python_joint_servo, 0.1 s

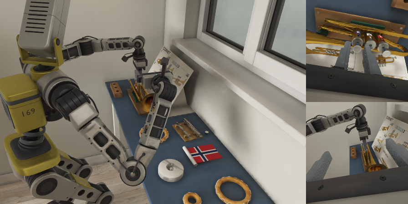R joints 19 47 18 123 -66 67 -29, 397 -206 348, 42 91 -7, 91 -42 2, 110. L joints 92 15 -83 62 -92 97 -157, 553 83 159, 0 0 -100, 41 91 0, 26. Torso joints 329. Base. Camera -200 -924 763, 56 65 -52, 77 -64 2
right.servo_j([0.334, 0.829, 0.308, 2.145, -1.148, 1.172, -0.501])
right.gripper.move(0.110)
left.servo_j([1.599, 0.254, -1.452, 1.075, -1.610, 1.695, -2.740])
left.gripper.move(0.026)
torso.move(0.329)
base.move(0.000, 0.000, 0.000)

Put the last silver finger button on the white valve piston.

left.servo_j([1.631, 0.247, -1.439, 1.061, -1.594, 1.726, -2.745])
